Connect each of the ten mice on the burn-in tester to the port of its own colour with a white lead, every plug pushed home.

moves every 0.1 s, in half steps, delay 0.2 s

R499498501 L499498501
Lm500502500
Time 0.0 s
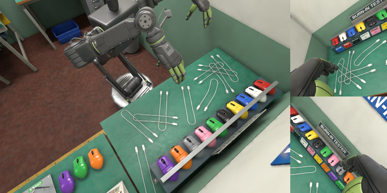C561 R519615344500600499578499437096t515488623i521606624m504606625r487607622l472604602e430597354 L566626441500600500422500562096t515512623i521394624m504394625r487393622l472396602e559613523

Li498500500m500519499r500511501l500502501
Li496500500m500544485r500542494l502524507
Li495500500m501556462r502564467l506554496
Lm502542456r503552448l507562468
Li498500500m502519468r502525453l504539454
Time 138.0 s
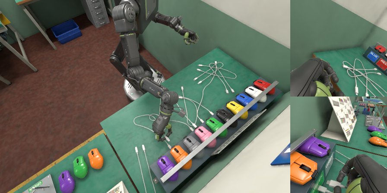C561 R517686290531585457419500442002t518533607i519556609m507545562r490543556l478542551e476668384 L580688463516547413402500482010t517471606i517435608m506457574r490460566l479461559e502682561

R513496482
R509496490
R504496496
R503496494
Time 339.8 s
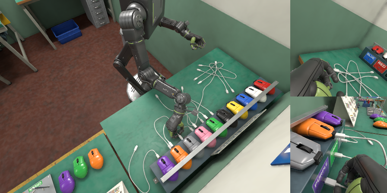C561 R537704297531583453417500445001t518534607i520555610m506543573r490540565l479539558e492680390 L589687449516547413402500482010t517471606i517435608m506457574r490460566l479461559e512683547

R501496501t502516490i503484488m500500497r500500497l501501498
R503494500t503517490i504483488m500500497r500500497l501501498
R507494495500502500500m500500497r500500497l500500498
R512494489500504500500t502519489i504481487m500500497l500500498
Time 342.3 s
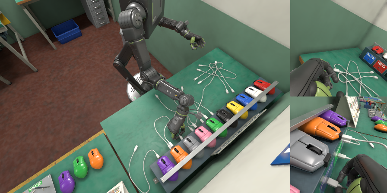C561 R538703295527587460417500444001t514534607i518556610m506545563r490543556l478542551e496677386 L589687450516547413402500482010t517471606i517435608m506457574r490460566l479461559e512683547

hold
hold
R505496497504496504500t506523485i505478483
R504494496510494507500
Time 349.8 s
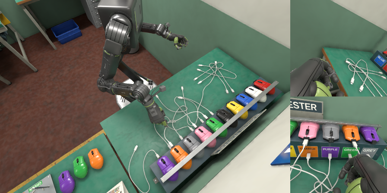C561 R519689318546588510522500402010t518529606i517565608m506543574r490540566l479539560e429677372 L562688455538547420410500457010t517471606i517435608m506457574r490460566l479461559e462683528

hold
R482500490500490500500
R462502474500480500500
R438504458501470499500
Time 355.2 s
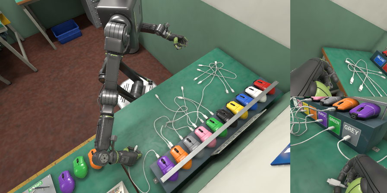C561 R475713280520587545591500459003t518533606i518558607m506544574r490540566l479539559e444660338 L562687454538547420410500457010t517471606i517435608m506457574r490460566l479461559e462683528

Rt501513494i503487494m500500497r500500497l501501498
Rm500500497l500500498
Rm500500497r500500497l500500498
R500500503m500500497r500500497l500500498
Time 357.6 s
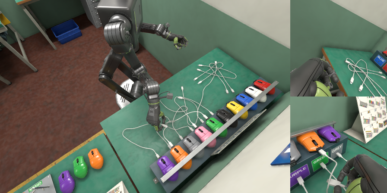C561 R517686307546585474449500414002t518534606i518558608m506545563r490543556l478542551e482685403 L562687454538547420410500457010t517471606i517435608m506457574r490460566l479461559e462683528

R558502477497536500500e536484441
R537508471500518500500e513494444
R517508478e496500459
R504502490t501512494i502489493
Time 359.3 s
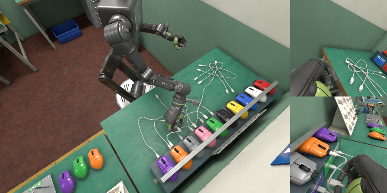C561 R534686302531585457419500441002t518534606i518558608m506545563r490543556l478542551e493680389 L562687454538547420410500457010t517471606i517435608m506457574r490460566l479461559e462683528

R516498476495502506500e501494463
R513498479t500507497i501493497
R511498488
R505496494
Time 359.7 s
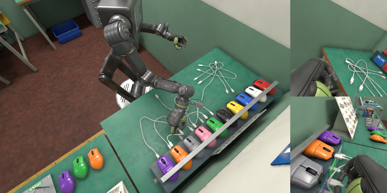C561 R536686298528584454418495442002t518534606i518558608m506545563r490543556l478542551e492680383 L562687454538547420410500457010t517471606i517435608m506457574r490460566l479461559e462683528

R504496496
R504496493
hold
Rt502508496i502491495
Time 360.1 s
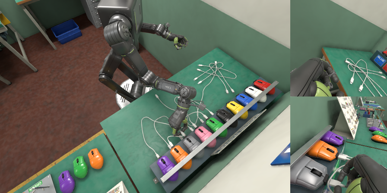C561 R538686296528584454418495442002t517534606i518558608m506545563r490543556l478542551e494679382 L562687454538547420410500457010t517471606i517435608m506457574r490460566l479461559e462683528

R503500500t502509496i502490495
Rt502511495i502489494
Rt502512494i502487492
Rt503513494i503486492
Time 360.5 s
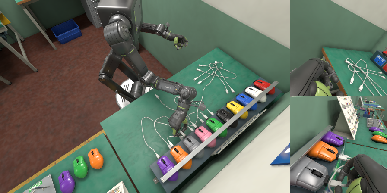C561 R538686296528584453418495442002t517534606i518558608m506545563r490543556l478542551e494679381 L562687454538547420410500457010t517471606i517435608m506457574r490460566l479461559e462683528

Rt503514493i502485491
R499498504i497487492
R492498509t503513494
R488498513t502511495i502489494
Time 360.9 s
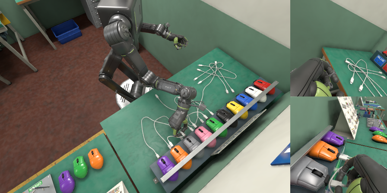C561 R538686296528584454418495442002t516534606i518558609m506545563r490543556l478542551e494679381 L562687454538547420410500457010t517471606i517435608m506457574r490460566l479461559e462683528

R487496515t502507497i502492496
R491496510
hold
Rt501508496
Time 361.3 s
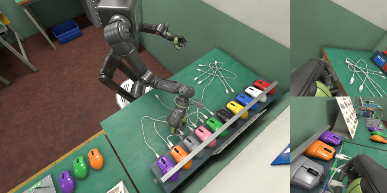C561 R536686298528584454418495442002t517534607i519557609m506545563r490543556l478542551e492680383 L562687454538547420410500457010t517471606i517435608m506457574r490460566l479461559e462683528

hold
hold
R503498497499502499500
R508498491497502495500
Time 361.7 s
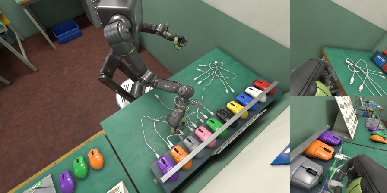C561 R536686298528584454418495442002t517534607i519557609m506545563r490543556l478542551e492680383 L562687454538547420410500457010t517471606i517435608m506457574r490460566l479461559e462683528

R509498490497502495500e501498487
R507498493e496498483
R504496496e495498482
R504496496e495498482
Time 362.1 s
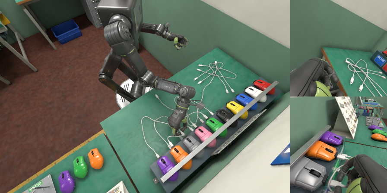C561 R538686296530582452418497444002t517534607i519557609m506545563r490543556l478542551e493679382 L562688454538547420410500457010t517471606i517435608m506457574r490460566l479461559e462683528

R504498496e496498486
Rt502509496i500491495
R501498499t503510496i501490494
Rt503512495i502488493
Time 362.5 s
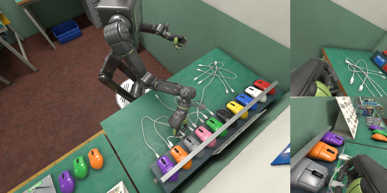C561 R538686295529582452417497444002t516534606i519558609m506545563r490543556l478542551e491679379 L562687454538547420410500457010t517471606i517435608m506457574r490460566l479461559e462683528

Rt503513494i503487492
Rt503514493i502486491
Rt504515492i503485490
R499498504i503485490
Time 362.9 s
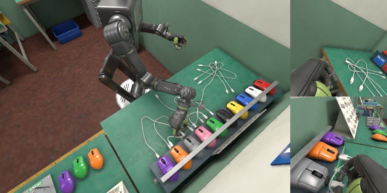C561 R538686295530582452418497444002t515534607i518558609m506545563r490543556l478542551e491679379 L562687454538547420410500457010t517471606i517435608m506457574r490460566l479461559e462683528

R495498509
R491500513t503513493i503487492
R489498515t502509496i502491495
R492498512t502508496i502492495
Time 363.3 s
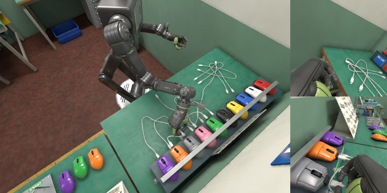C561 R538686296530582452418497443002t517534607i518558609m506545563r490543556l478542551e491679379 L562688454538547420410500457010t517471606i517435608m506457574r490460566l479461559e462683528

hold
Rt501508496
hold
R499496501
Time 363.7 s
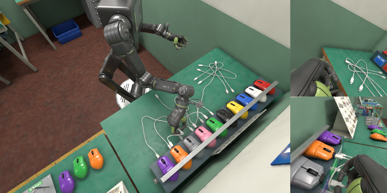C561 R537686298530582452418497444002t517534607i519557609m506545563r490543556l478542551e490680381 L562687454538547420410500457010t517471606i517435608m506457574r490460566l479461559e462683528

R501494499496500499500
R507492493490498499500
R508492491492498500500
R505494494
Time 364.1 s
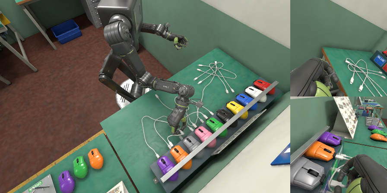C561 R537685297530581450418496443002t517534607i519557609m506545563r490543556l478542551e490680381 L562687454538547420410500457010t517471606i517435608m506457574r490460566l479461559e462683528

R504496496
R504498493e495498485
Re493498483
Rt502509496i501491495
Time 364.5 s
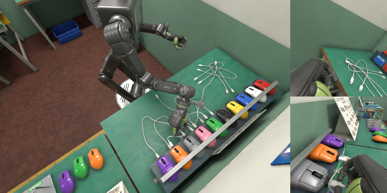C561 R538685296530580448418494443002t517534607i519558609m506545563r490543556l478542551e490680380 L562687454538547420410500457010t517471606i517435608m506457574r490460566l479461559e462683528

Rt502510495i501490494
Rt503512494i502488493
Rt503513493i503487492
Rt503515492i503485491
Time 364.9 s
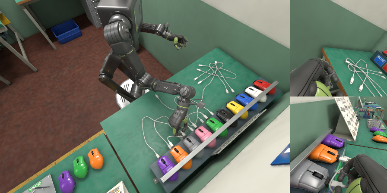C561 R538685295530580448418494443002t516534607i518558609m506545563r490543556l478542551e489680378 L562687454538547420410500457010t517471606i517435608m506457574r490460566l479461559e462683528

R499498504i502485490
R493498510
R489498515t502513493i502486492
R488496513t502509495i501490494
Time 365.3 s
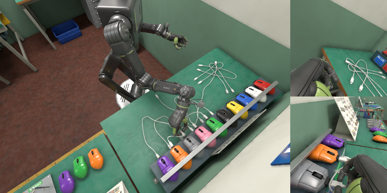C561 R538685296530580448418494443002t517535607i519558609m506545563r490543556l478542551e489680378 L562687454538547420410500457010t517471606i517435608m506457574r490460566l479461559e462683528

R492496509t501507496i499492495
hold
hold
hold
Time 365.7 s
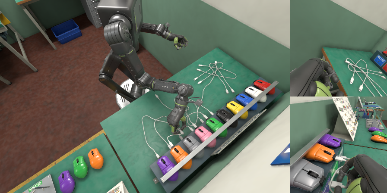C561 R537684298530580448418494443002t517534607i519557609m506545563r490543556l478542551e487681380 L562687454538547420410500457010t517471606i517435608m506457574r490460566l479461559e462683528

R504502493508500497500
R508504485517500496500
R506502487513500498500
R504500493
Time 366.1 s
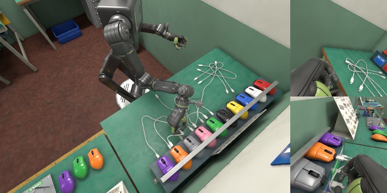C561 R537685297531581450418496443002t517534607i518557609m506545563r490543556l478542551e488681379 L562687454538547420410500457010t517471606i517435608m506457574r490460566l479461559e462683528

R503498494
R503496494
R504496496t502509496i502492495
Rt502510495i502490494
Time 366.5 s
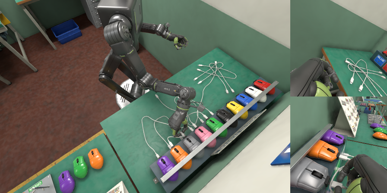C561 R538686295531584455418500443002t516534607i518557609m506545563r490543556l478542551e491679377 L562687454538547420410500457010t517471606i517435608m506457574r490460566l479461559e462683528

Rt502512495i502489494
Rt502513494i502488493
Rt503515493i503487492
R501498499t503516491i503486491
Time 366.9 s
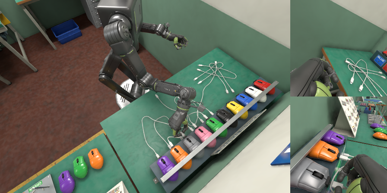C561 R538686295531583455418500443002t516534607i518557609m506545563r490543556l478542551e491679377 L562687454538547420410500457010t517471606i517435608m506457574r490460566l479461559e462683528

R500498500t504516491
R496498504
R492498512
R488498516t503514492i502487492
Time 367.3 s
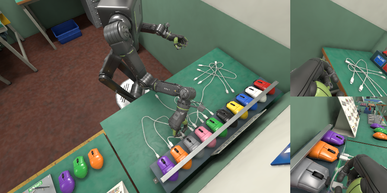C561 R538686295532583455418500443002t516534607i519557609m506545563r490543556l478542551e491679377 L562687454538547420410500457010t517471606i517435608m506457574r490460566l479461559e462683528

R487498518t502509495i501491495
R487498518t502508496i501493496
R488498516i500493496
R493498510
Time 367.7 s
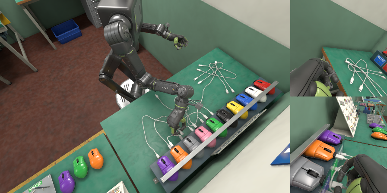C561 R536686297532583455418500443002t517534607i520557609m506545563r490543556l478542551e489680379 L562687454538547420410500457010t517471606i517435608m506457574r490460566l479461559e462683528

hold
hold
hold
R497488506
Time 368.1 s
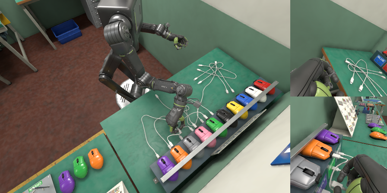C561 R535686299532583455418500443002t517533608i518557608m506545563r490543556l478542551e488681380 L562687454538547420410500457010t517471606i517435608m506457574r490460566l479461559e462683528

R492478512
R482468527
R468464541e481510512
R452472551
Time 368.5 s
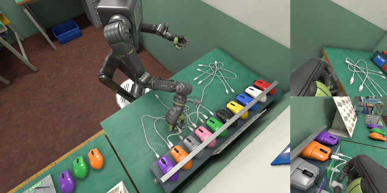C561 R534683301532583455418500443002t517533608i518557608m506545563r490543556l478542551e488681381 L562687454538547420410500457010t517471606i517435608m506457574r490460566l479461559e462683528

R436486550501500501500t501509495i502492496
R424510528t501511494i502491495
R417534503503500503500t501512493i502490494
R417548482t501511494i501491495e420514514
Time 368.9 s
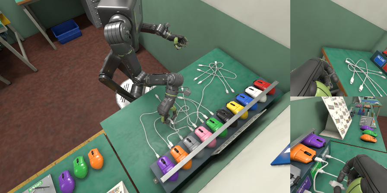C561 R522679311532584455418500443002t517533607i519557608m506545563r490543556l478542551e481684386 L562687454538547420410500457010t517471606i517435608m506457574r490460566l479461559e462683528

R420552469503500503500t501508496i501493496e422510506
R427556459
R435556450503498503500i501493496e431500484
R445554448t501509495e418490456
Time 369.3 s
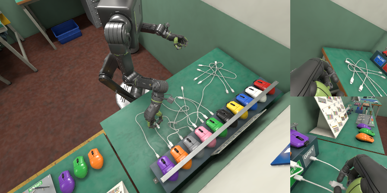C561 R507688308530585457418500442002t517534607i519557608m506545563r490543556l478542551e465687389 L562687454538547420410500457010t517471606i517435608m506457574r490460566l479461559e462683528

R454552453501500501500t502511494i501491495e413482444
R467550468t502512493i502490494e433482458
R482546481501500501500t502514492i502488493e464490481
R494538495t501512493i501489493e478492488
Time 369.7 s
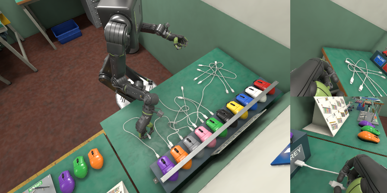C561 R494701297530586459419500442002t517534607i519557608m506545563r490543556l478542551e448685382 L562687454538547420410500457010t517471606i517435608m506457574r490460566l479461559e462683528

R500528500t501508496i499493496e478492486
R500520503e485494492
R499512501
R500506503
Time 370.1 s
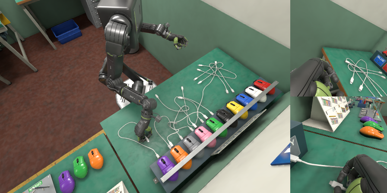C561 R492710294529586459419500441002t517533607i518557609m506545563r490543556l478542551e441683378 L562687454538547420410500457010t517471606i517435608m506457574r490460566l479461559e462683528

R501504501t500510495i501492495
Rt500511494i501490494
Rt501513494i502489494
Rt501510495i502491495
Rt500504499i501497499
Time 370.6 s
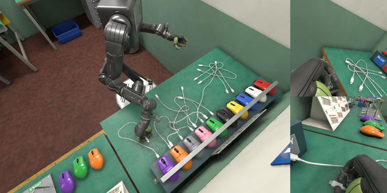C561 R492711294529586459419500441002t518533607i518557608m506545563r490543556l478542551e441683378 L562687454538547420410500457010t517471606i517435608m506457574r490460566l479461559e462683528

Rt500499500i500501500
Rt500496500i499503500
Rt500494501i499506500
R501500501t499493500i498508499m500499505r500498503l501498502
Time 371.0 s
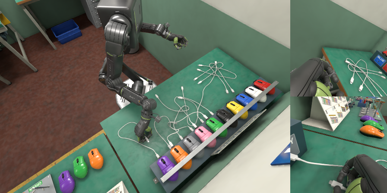C561 R492711294529586459419500441002t518533607i519557608m506545563r490543556l478542551e440683378 L562687454538547420410500457010t517471606i517435608m506457574r490460566l479461559e462683528

Rt499498500m500499506r500497504l500499503
Rt499501499i499503500m500501507r500499505l501498506
Rm500500506r500499503l500499504
Ri500499500m500500505r500500502
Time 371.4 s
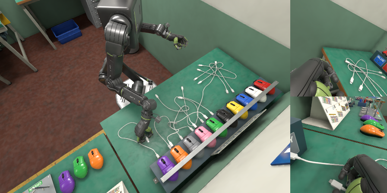C561 R492712294529587459419500441012t518527607i518565608m506544566r490541558l478540553e441683378 L562687454538547420410500457010t517471606i517435608m506457574r490460566l479461559e462683528

Rm500499504r500500502l500500502
Rr500500502
Rr500500502
Rr500500502l501500502
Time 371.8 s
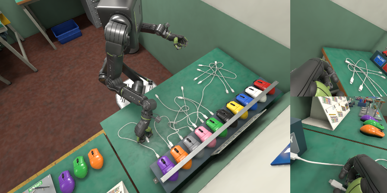C561 R492712294529586459419500441010t517529606i517565608m507544573r490541562l478539557e441683378 L562687454538547420410500457010t517471606i517435608m506457574r490460566l479461559e462683528

Rr500500502
Rr500500502
R503496503
hold
R501498501
hold
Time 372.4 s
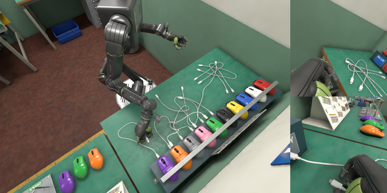C561 R492712294529586459419500441010t517529606i518565608m507543574r490541566l479539560e441683378 L562687454538547420410500457010t517471606i517435608m506457574r490460566l479461559e462683528

hold
R501486501
R501472501
R501466501
R500470500
R500480500
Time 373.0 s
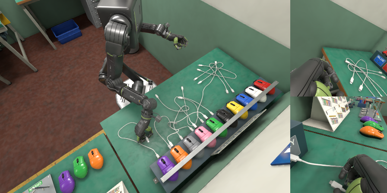C561 R492709294529586459419500441010t517529606i518565608m507543574r490541566l479539560e441683378 L562687454538547420410500457010t517471606i517435608m506457574r490460566l479461559e462683528

R501492501
hold
hold
B502503496
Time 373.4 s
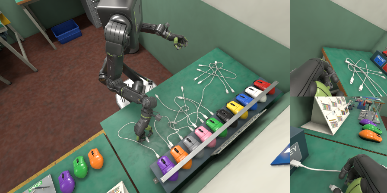C561 R492705294529586459419500441010t517529606i518565608m507543574r490541566l479539560e441683377 L562687454538547420410500457010t517471606i517435608m506457574r490460566l479461559e462683528

B509512485
B519524471
B528534458
B534541449
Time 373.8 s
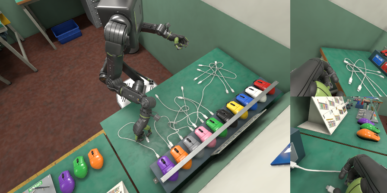C561 R489706295528586459417501444010t517529606i518565608m507543574r490541566l479539560e442683379 L563687453536547419409500459010t517471606i517435608m506457574r490460566l479461559e465683530

B536543447
B534540450
B528533457
B519523470
